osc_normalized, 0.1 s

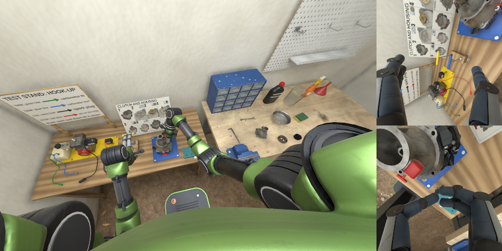R 517 14 1008, 5 -2 -100, 79 -61 5, 0, tips 0 -9 129, 12 9 131, -12 7 130. L 446 247 1147, 76 5 -64, -64 -4 -76, 126, tips 0 75 145, 12 -74 147, -12 -74 147. Base. Head -12 58. Camera 99 -14 1834, 52 -11 -85, -21 -98 0

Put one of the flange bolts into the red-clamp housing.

[0.007, 0.030, -0.033, 0.000, 0.000, 0.000, 0.99, 0.000, 0.000, 0.000, 0.000, 0.000, 0.000, 0.000, 0.000, 0.000, 0.003, 0.003, -0.002, 0.000, 0.000, 0.000, -1.00, 0.000, 0.000, 0.000, 0.000, 0.000, 0.000, 0.000, 0.000, 0.000, 0.000, 0.000, 0.000, 0.000, 0.000]
